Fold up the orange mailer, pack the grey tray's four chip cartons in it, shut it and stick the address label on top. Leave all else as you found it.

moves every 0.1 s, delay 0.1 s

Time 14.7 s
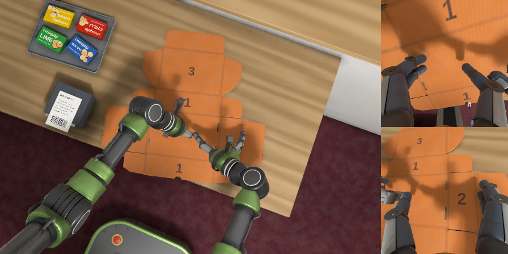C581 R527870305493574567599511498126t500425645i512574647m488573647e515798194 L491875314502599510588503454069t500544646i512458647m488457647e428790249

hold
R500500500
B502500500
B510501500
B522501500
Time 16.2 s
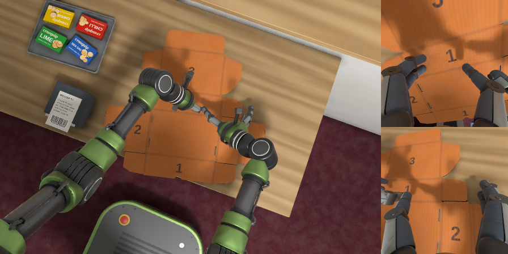C581 R533869325494573568599511498126t500425645i512574647m488573647e522799214 L497875334503599511588503453070t500544645i512458647m488457647e434790268

hold
hold
hold
hold
hold
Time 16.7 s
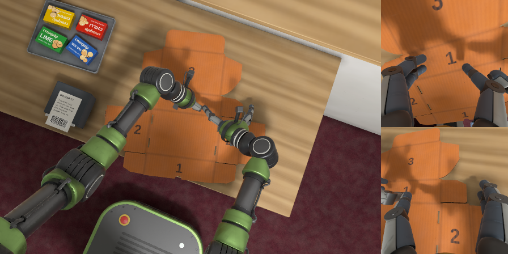C581 R534870327493574567599511498126t500425645i512574647m488573647e522798215 L498875335502599510589503454070t500544645i512458647m488457647e435790269

hold
hold
R501514500
R502526499
R502528497
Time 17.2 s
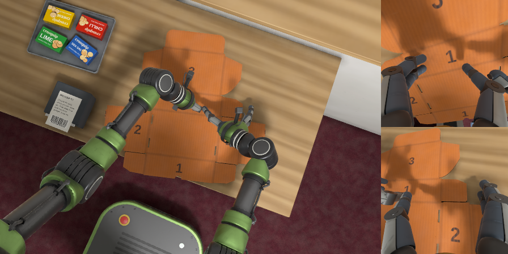C581 R534870326493574567599511498126t500425645i512574647m488573647e522798215 L498875335502599510588503453070t500544645i512458647m488457647e435790269

R501520497
R500511497500501499500
hold
Rm500501500
hold
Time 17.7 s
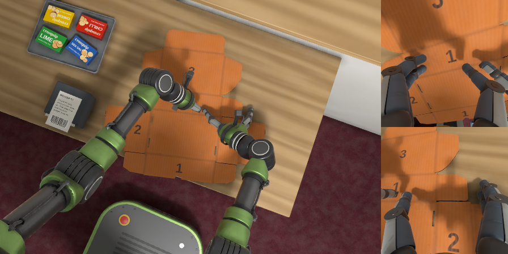C581 R535878326495573568600509498126t500425645i512574647m488573647e524796219 L497875335503599510588503453070t500544645i512458647m488457647e435790269

R499503497m500501499
Rm500501499
hold
hold
B499500500
B497500500
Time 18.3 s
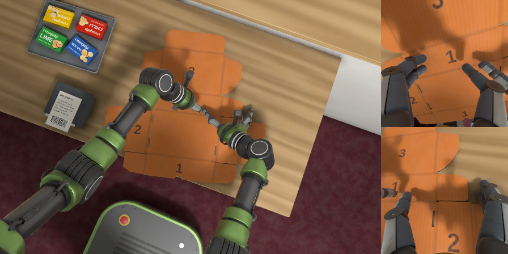C581 R535878326496573568600508498126t500425645i512574647m488574646e524797219 L497875335503599510588503454070t500544645i512458647m488457647e435790269

Rm500501500 B496500500
B495500500
B494499500
B492499500
Rm500497501 B491499500
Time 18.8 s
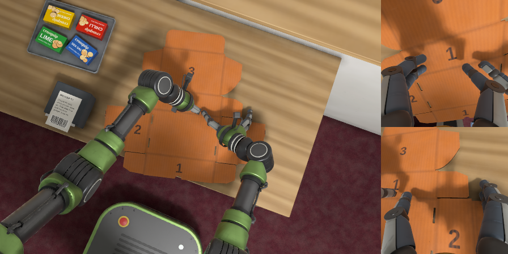C581 R534878324495573568600508498126t500425645i512574647m488577645e523797217 L497875333503599510588503453070t500544645i512458647m488457647e434790267

B491500500
Rm500496502 B490500500
Rm500495502 B490500500
Rm500494503 B489499500
Rm500493503 B489499500
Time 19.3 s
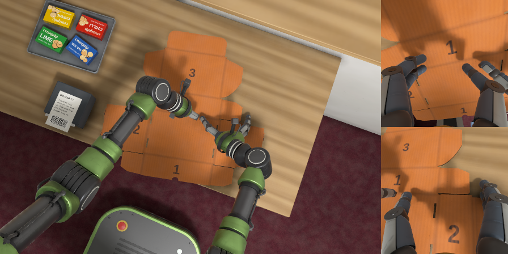C581 R532878319495573568600508498126t500425645i512574647m488578645e521796212 L495875328502599510588503453070t500544645i512458647m488457647e433790263

Rm500493503 B489499500
Rm500492503 B489500500
B490500500
B490500500
Rm500493502 B491499501
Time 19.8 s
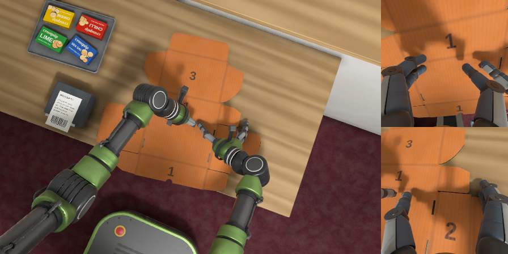C581 R530878314495573568600508498126t500425645i512574647m488575646e520796207 L493875323502599510588503453070t500544645i512458647m488457647e431790257

Rm500493502 B492499501
B493500500
Rm500493502 B494500499
Rm500494502 B495500500
B496500500
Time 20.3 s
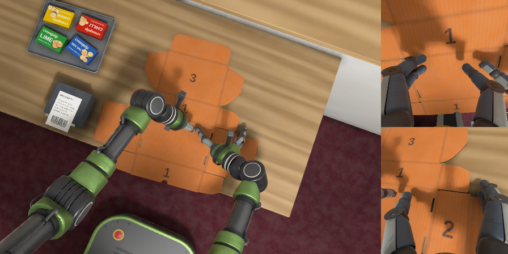C581 R529878310496573568600508498126t500425645i512574647m488573647e518796203 L492875319502599510588503453070t500544645i512458647m488457647e429790254

hold
B498500500
Rm500495502 B495499500
B489499500
Rm500496502 B487499500
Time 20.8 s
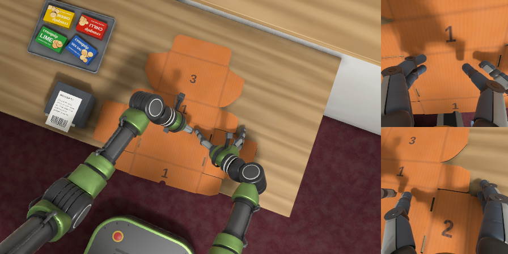C581 R528878309496573568600508498126t500425645i512574647m488573647e517796201 L491875318502599510589503454070t500544645i512458647m488457647e429790252

hold
hold
hold
Rm500497501
Rm500498501
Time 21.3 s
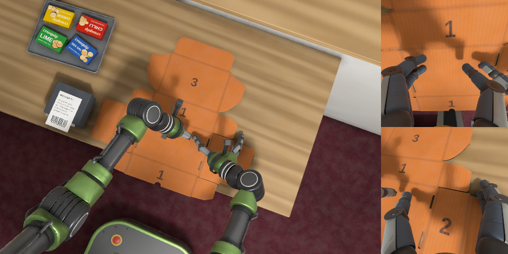C581 R527878304495573568600508498126t500425645i512574647m488572647e516796198 L490875314503599511588503454070t500544645i512458647m488457647e428789249

hold
R498503497500499503500
Rm500498501
hold
hold
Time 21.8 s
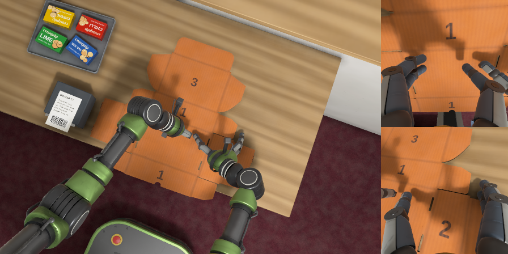C581 R527878305496573568600508497126t500425645i512574647m488573647e516797198 L490875314503599510589503454070t500544645i512458647m488457647e427790249

R496484497500501500500
R491471492499502500500m500498501 L499501499
R478469480499505500500m500499500 L494508497
R465481465498508500500m500502499 L489516494500499500500
R456493455497510500500 L490521494
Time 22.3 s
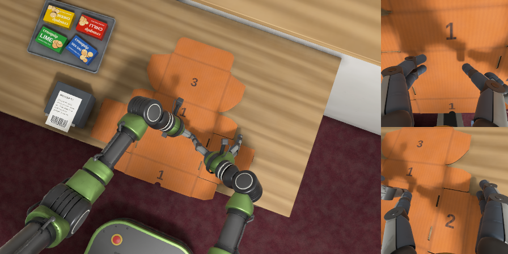C581 R523871302499575567600507494126t500426646i512574647m488571648e512800190 L489877314502599510589503454069t500543645i512458647m488457647e427790249

R452496453498510500500t500498499 L494519496
R453498453497510500500 L498512499
R454500454497510500500
R455501455497510501500 Lt500501501
R455501455497510501500
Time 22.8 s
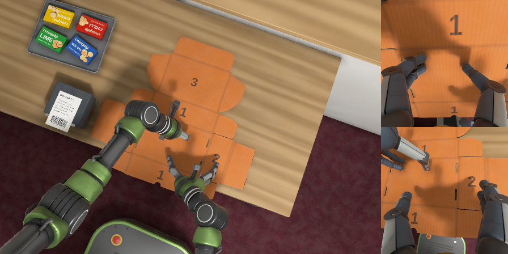C581 R504870282509578562598506479126t500425645i512574647m488573647e501805164 L488880313503599510589502454070t500543645i512458647m488456646e428789250

R454500455497510500500
R455500455497510500500
R457503457497510500500 Lm500501501
R462510462498509500500
R473527473 Lt500501502
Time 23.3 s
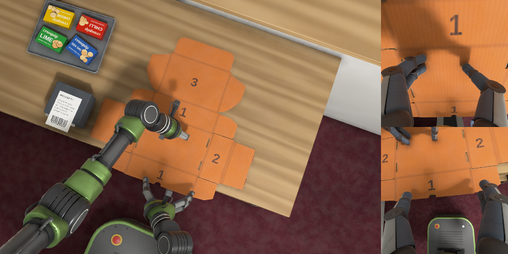C581 R485871263518580557593504464126t500425645i512574647m488573647e502803144 L487880313503599510589502454070t500544645i512458647m488457646e428789250

R485541484499503501500
R494536494 Lt500502502
Lt500502501m500502501
hold
Lt500503501
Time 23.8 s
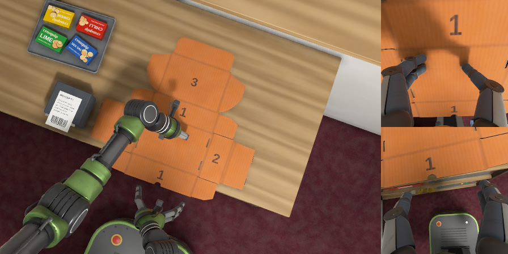C581 R479882257520581555592504460126t500425645i512574647m488573647e506803144 L487880313504600509589501454069t500543646i512458647m488457646e427789250

hold
Lt500503500
hold
R501501501
R501501502
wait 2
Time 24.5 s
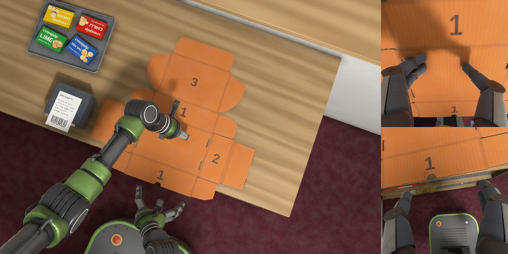C581 R480882257520581555592504460126t500425645i512574647m488573647e506803144 L487880313503599510589502454070t500544645i512458647m488457646e428789250

hold
R503516508
R506528515 L499510498m500501502
R509525523
R509507526
R508484522 Lt500503501
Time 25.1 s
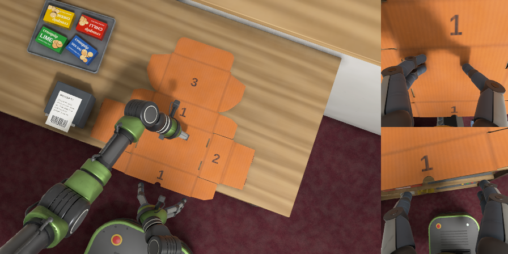C581 R481889261520581555592504460126t500425645i512574647m488573647e504804150 L487880313503599510589502454070t500544645i512458647m488457647e428789250

R505468516
R507460518 L498510498
R509460525 Lm500501501
R512467534t500500501
R514475540
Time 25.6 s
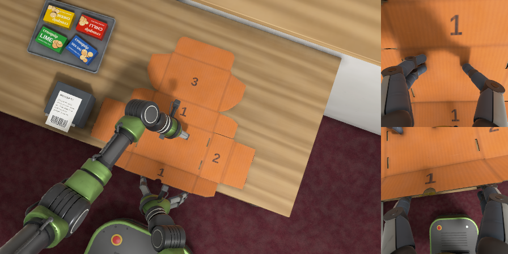C581 R484878269519581555592504461126t500425645i512574647m488573647e502804151 L488880314503599510589502454070t500544646i512458647m488457647e428789250

R515487544
R515498545
R515511542500501499500t500501500
R513519537 Lt500502500m500501500
R509517526t500501500
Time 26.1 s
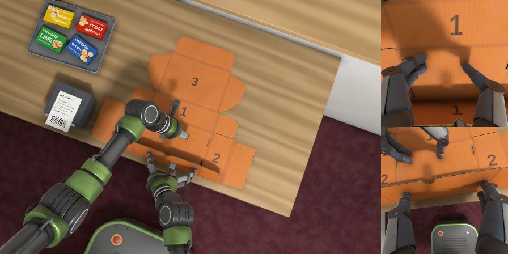C581 R489874285519581555592504461126t500424646i512575646m488573647e500805165 L488880314503599510589502454070t500545646i512458647m488457647e428789250

R506507513t500502501 Lt500501500
R507490498500501500500i500497501
R511472487 L497509493t500500501m500501501
R522458479t500504501i500498501 L493503482
R533455472t500506501i500494501m500496500 L488496467499500501500
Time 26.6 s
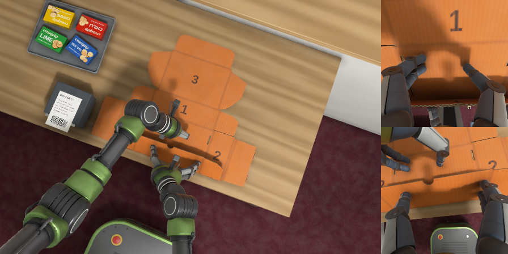C581 R492873289520581556592504461126t500424645i512574646m488574647e500805168 L488880314503599511589502454071t500545645i512458647m488457646e427789250

R545460473499503504500t500512500i500488500m500488500 L482495452498500502500
R552467477498505509500t500511500i500489500 L480496446498500502500t500499500m500501500
R554475488497508519500t500510499i500490499m500490499 L481497447498500501500t500498499i500502499m500502499
R554481499495511528500t500510499i500490499m500490499 L481500450498501501500t500493499i500506500m500505499
R552486507494514534500t500511500i500489500m500489500 L483501455t500500499i500499500m500499500
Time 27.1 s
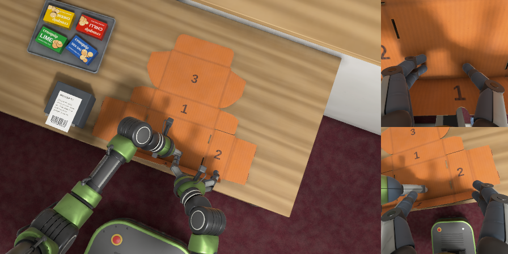C581 R510857279514584553589513457106t500438646i512560647m488561647e500805158 L481879297502600508589502455069t500544646i512458647m488459647e417800232

R550489510494515537500t500502500i500499500m500499500 L484502458m500497500
R544493508493516536500t500496500i500505500m500504500 L484501460500501500500t500503500
R538496507491517535500 L484501462501501499500
R529500507486519531500 L488505471510501496500t500501501
R522504507482521528500i500501500 L493509483519501493500
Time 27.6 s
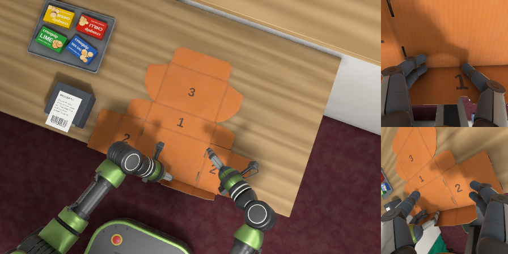C581 R530853283479586546561548437098t500442646i512557647m488557647e507804173 L475879279501600508588502453069t500544645i512458647m488457647e407804216

R514509508478523525500 L496513492527501490500
R509512508476523524500 L498514496528500490500
R506515508476523523500 L498510498521500493500
R505516507476523523500 L499505499512500496500
R505517507476523523500
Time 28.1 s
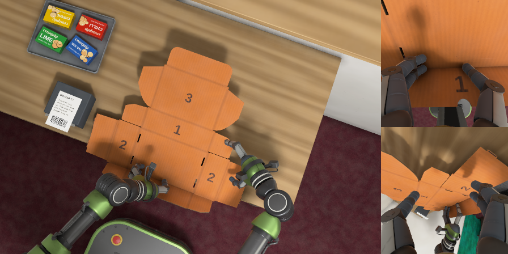C581 R536857285457585530518540410100t500441646i512558647m488558646e515802183 L473883275513592538589506454070t500545646i512458646m488457647e394805201

R505517507476523524500 Lt500500499
R505517507476523524500
R505516506476523524500 Lt500499500
R505516506476523524500 Lt500499500
R504515505477522522500
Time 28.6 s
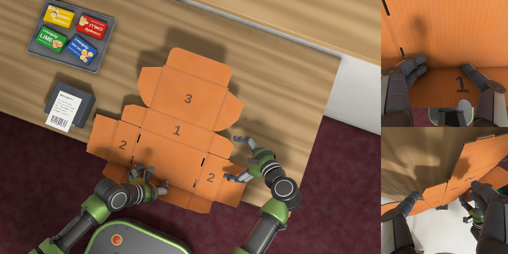C581 R538864288436575519477505403100t500441646i512558647m488558646e522797193 L473883275514590542589507454071t500545645i512457647m488457647e393804200

R502511504484516516500
hold
hold
hold
hold
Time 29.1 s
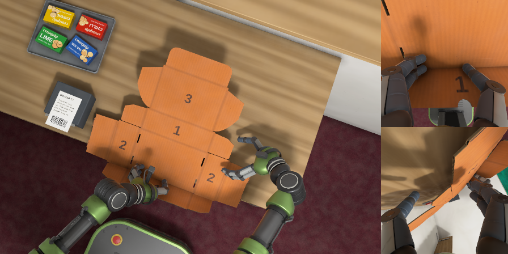C581 R539868290425563519460478411100t500441646i512558647m488558646e527793200 L473883275514590542589507454071t500545645i512457647m488457647e393804200

hold
Lt500498500
R499499498 Lt500498501
hold
hold
R499499499
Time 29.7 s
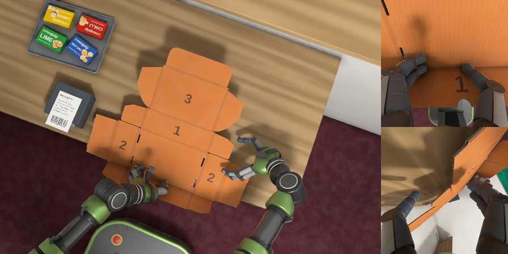C581 R538868290425564519460478411100t500441646i512558647m488558646e527793200 L473883275514590542589507454070t500544646i512457647m488457647e393804200

hold
hold
R482504508503500499500
R465508517506499497500
R451510522506499497500
R450507522 Lt500499499
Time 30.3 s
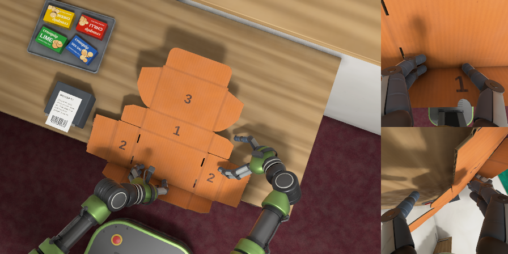C581 R534869292426564520460481410100t500441646i512558647m488558646e525794199 L473883275515590542589507454070t500544646i512457647m488457647e393804200

R459506517
R472507513
R486511510499502499500 L502500501
R496514508499503498500t500501500m500499500 L505498500
R500516506501502496500i500499500 L506496500
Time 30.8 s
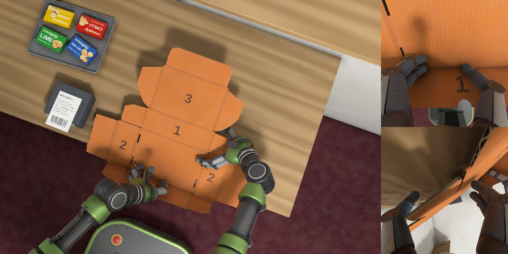C581 R519873300427565522460484410100t500441646i512558647m488558646e519794202 L473883275514590542589507454069t500543645i512457647m488457646e393804200

R501516505505501495500 L506495501t500501501
R500515503509500493500i500497500 L504495502
R499513501514499491500t500502500i500494501m500498500 L503496504t500507501i500497500m500499500
R498508498518497491500t500509501i500490502m500492501 L505496512503498499500t500517501i500490500m500490500
R496503496521495491500t500518500i500483502m500485501 L508497522506497497500t500511501i500498500m500497500
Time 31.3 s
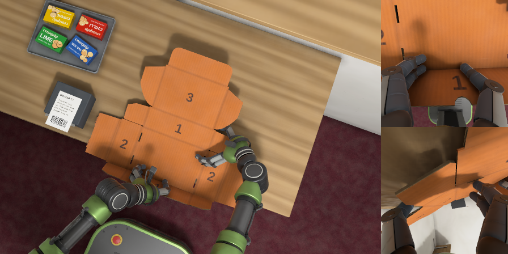C581 R519878302431567527457492410099t500443646i512561645m488557646e520792205 L475880275515590541588506454067t500540645i512457647m488456647e393804200

R496498494522494492500t500522499i500478502m500483500 L512498532508494497500t500517500i500492500m500492500
R495497493523494492500t500512500i500480502m500492500 L515499538510492497500t500517498i500490500m500492500
R495498492524493492500t500502500i500483502m500501500 L518498543510490497500t500515498m500492500
R495499492524493491500t500506499i500478501m500497499 L519499544510490497500t500503500
R496501494519494492500t500504499i500480501m500498499 L518500543509490497500t500495501
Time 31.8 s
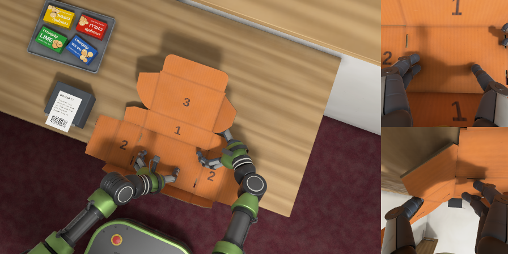C581 R518876301434563540462518409077t500457646i512561645m488542647e517796198 L479879287515584552592507462104t500565645i512444647m488444647e398805205

Rt500502500i500484502m500498500 L516503539508491498500t500493501
R498504498509497495500t500499500m500501500 L511508528506494498500
R498505499i500490502m500502500 L507511517
Rt500499500i500491502m500502500 L502511506501499500500
Rm500502500 L499510502
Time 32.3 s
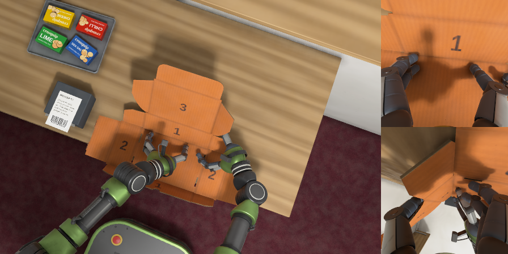C581 R517875300434560545467531411073t500456645i512552645m488541646e517797196 L486880302512578562596506473101t500560645i512442647m488442647e406804214

Ri500493502
Rt500500501i500494502
Rm500501500
Lt500499501m500502501
R499501502504498497500m500501500
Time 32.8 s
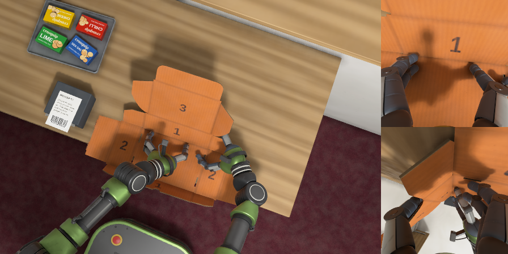C581 R517875299434560546467532411076t500454646i512551645m488543646e517797196 L486880302513577562596506473101t500560645i512442647m488441646e407804214

R499494505504496497500t500501499
R495489500503495495500t500500499i500495501m500501500
R489487489501494493500t500498499i500498500m500503500 Lm500503501
R483491475500494493500t500496500i500502500m500505500
R480498467t500496500m500505500 Lm500505501
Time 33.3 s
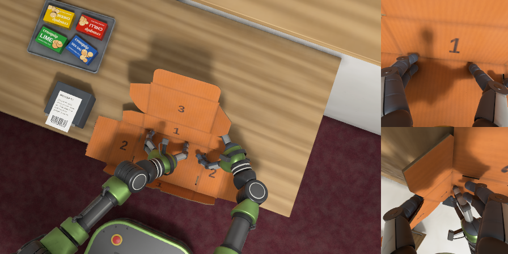C581 R516873299435562543472533410075t500453645i512546646m488544646e516799193 L486880303513577562596505474100t500558646i512442647m488439646e407804214

R481506470500497497500 Lt500501500m500506501
R485514481
R490515491t500503501 Lt500502500m500507502
Rt500505501
Rt500506501
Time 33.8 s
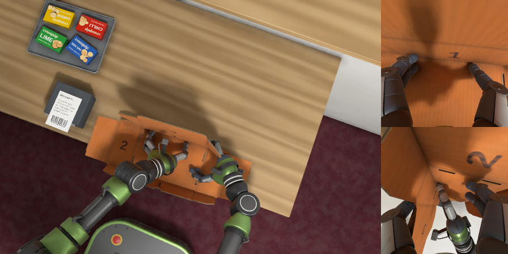C581 R511875290436564541476534409086t500445645i512548646m488549646e511802184 L486880303512577563596506474100t500558646i512442647m488440646e407804215

R496507498t500507501i500502501 Lm500507501
Rt500508501i500503501
Rt500509501 Lm500507501
R496507498t500509501i500504501 L497507497t500497500i500504500
R496509498t500509501 L492492493497499499500t500489500i500512500m500513500
R496512498i500504502 L483475489493498496500
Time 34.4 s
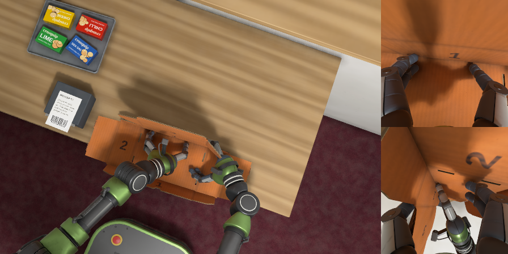C581 R511875290435565541476533409083t500448645i512547646m488549646e511802184 L486880303512577563597506475100t500559646i512443647m488441647e407804215

Rt500508500i500504502 L467466490486492487500t500488500i500512500m500512500
Ri500504502 L452466493479487478500t500489500i500512500m500512500
Rt500506500 L442473495474484472500t500489500i500512500m500512500
Ri500505502 L439475497472482470500t500488500i500512500m500512500
Rt500505500i500506502 L442478499472482471500t500488500i500512500m500512500
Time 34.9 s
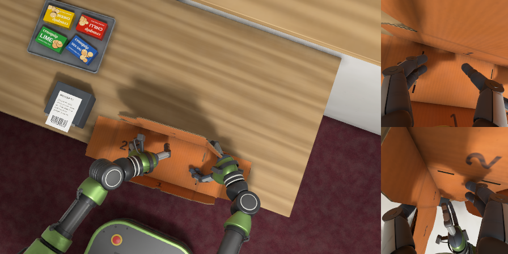C581 R511875290435564540476532408080t500451646i512547646m488549646e511802185 L472869299522585547598482488063t500541646i512462647m488460647e398805204

L447483502473480473500t500495499i500504499m500504499
Ri500507502 L457492507475478480500t500482495i500514497m500514497
L467502512476476487500t500498500i500501500m500502500
L475509517476474493500t500489498i500509499m500509499
Rt500504500i500508502 L478513519476474495500t500504502i500498501m500499501
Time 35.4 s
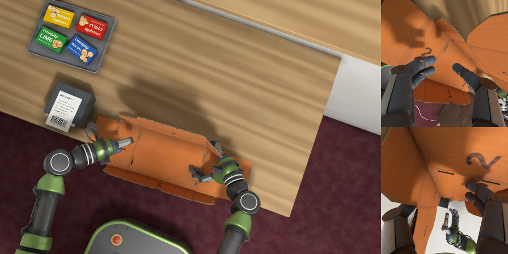C581 R511875290435565540476531408080t500451645i512547646m488549646e511802185 L451863299543587523582452529031t500523643i512476645m488475645e398805199

L480513521476474495500
L480514520476474495500
Ri500509501 L480514521476474496500
L481514521476474496500
Ri500510501 L485513527479477496500
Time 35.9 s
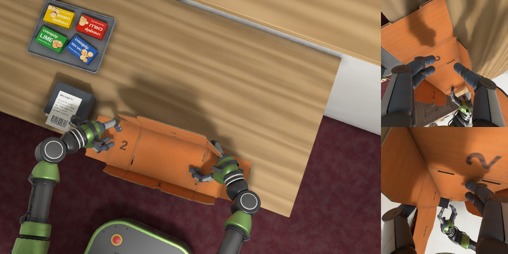C581 R511875290435565539476531408080t500451645i512547647m488549646e511802185 L443868307544589508559465572036t500527645i512475646m488474646e399805207

L493512530483481497500
Rt500503501 L508509529489488498500
Ri500510501 L522507522
L529504503
R495512496i500510501 L527503482500500499500
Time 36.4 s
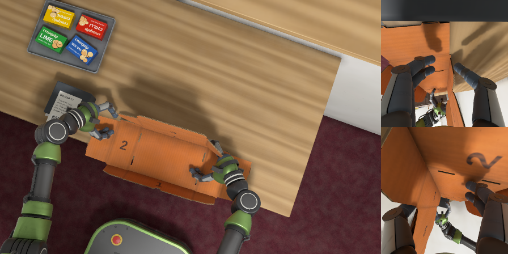C581 R511875290435565539476531408081t500450646i512548647m488549646e511802185 L442873318548588498538481591036t500527645i512474646m488474646e400804220

Rt500503500i500511501 L519502463499500495500
L513502453497501490500
L516503452495502483500
L525503457494504479500t500499500
L537502471494503480500
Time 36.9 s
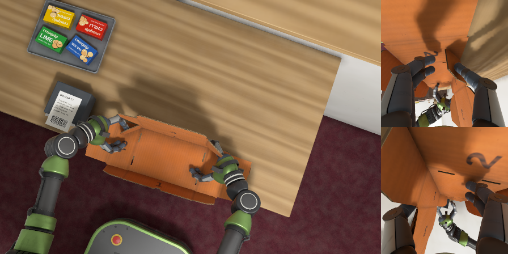C581 R511875290435565539476531408081t500450646i512548647m488549646e511802185 L451874304555583496536481591037t500528646i512474646m488474646e400805210

Ri500512501 L546502485495503485500
L549501502
Rt500503499 L545501513t500499500
L532500514
Ri500513500 L514498508
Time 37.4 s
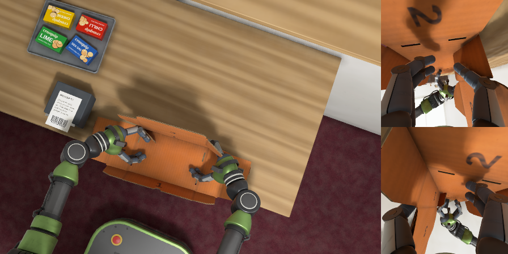C581 R511875290435565539476531408081t500450646i512548647m488549646e511801185 L468874298570570489535479591035t500526645i512474646m488474646e401805213

Rt500504500 L487489500
L462480496t500502500
Rt500504501 L443475501500500502500
L435476506501500503500t500497500i500503500m500503500
Rt500505501 L437484495500499502500t500496500i500504500m500504500
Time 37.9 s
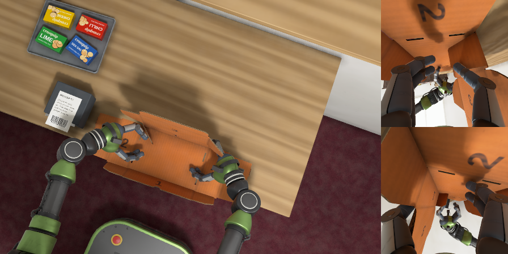C581 R512875290435565539475530408082t500449645i512548646m488549646e511802185 L462869299570570489535479591035t500526645i512474646m488474646e400805210

Ri500514500 L441493476i500504500
L447501454498499500500t500496499
Ri500514500 L451504443498499499500t500489496i500508498m500508498
Rt500504501 L455509438497499499500t500497499i500502500m500502500
L461514441t500503502i500499501m500500501
